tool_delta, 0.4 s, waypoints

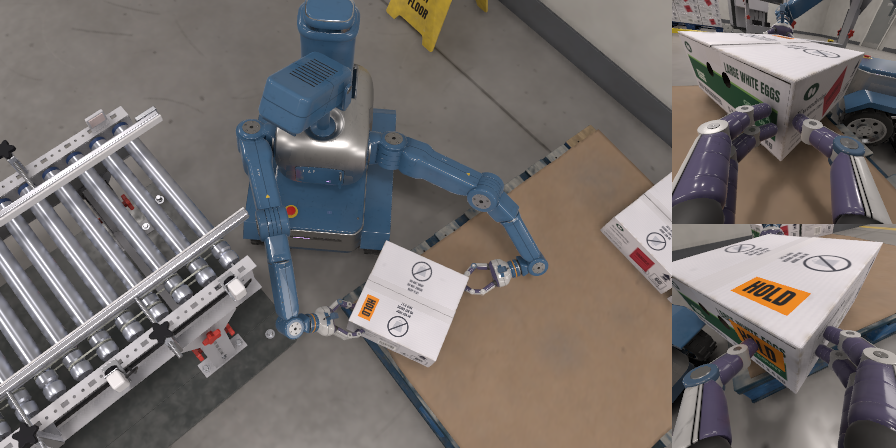R 120 2041 532, 87 44 23, 24 3 -97, 67, tips 0 -38 147, 12 50 147, -12 43 148. L 497 2053 657, -94 23 -24, -26 -8 96, 18, tips 0 18 146, 12 -22 147, -12 -14 144. Camera 2308, 3 92 39, 100 -3 0

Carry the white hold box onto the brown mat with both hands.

R503499514499502498484t500516498i500482500m500484499 L499497514498502501485t500482494i500516495m500514495
